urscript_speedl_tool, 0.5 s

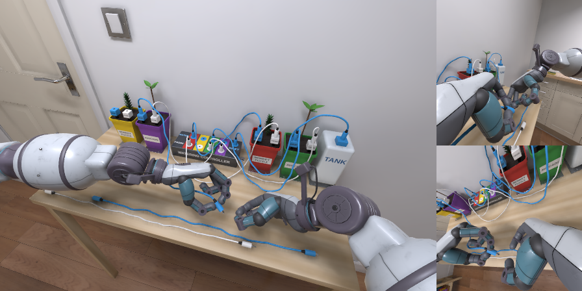R 55 477 274, -89 43 -13, 20 64 75, 13, tips 24 35 133, 26 82 135, 9 54 93. L 13 465 303, 58 67 -46, -78 30 -55, 1, tips 24 -43 133, 27 -71 136, 9 -57 81. Base. Camera 578, 1 65 76, 100 -2 0

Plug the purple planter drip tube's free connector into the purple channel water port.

speedl(in_tool([0.000, 0.000, 0.000, 0.00, 0.00, 0.00]), a=5) # right
rq_move(226) # right
set_thumb([0.000, 0.000, 0.000]) # right
set_index([0.000, 0.000, 0.000]) # right
set_middle([0.000, 0.000, 0.000]) # right
speedl(in_tool([-0.042, -0.062, -0.060, -0.08, -0.35, 0.13]), a=5) # left
rq_move(255) # left
set_thumb([0.000, -0.003, -0.002]) # left
set_index([0.000, 0.002, -0.002]) # left
set_middle([0.000, 0.003, -0.002]) # left
set_base([0.000, 0.000, 0.000])
